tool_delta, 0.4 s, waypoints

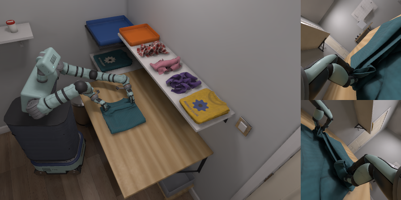R -266 1289 1116, 36 90 -26, 73 -44 -52, 0, tips 13 29 105, 18 41 105, 3 38 105. L -65 1289 1212, 24 89 -38, -46 45 77, 0, tips 12 -28 104, 18 -39 104, 3 -39 106. Base. Camera 1330, 5 72 69, 100 -7 0

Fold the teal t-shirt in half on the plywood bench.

R516471491503502495501t503531485i497480489m501490494 L497532491497502503500t504471487i496518489m502512493 B500500500
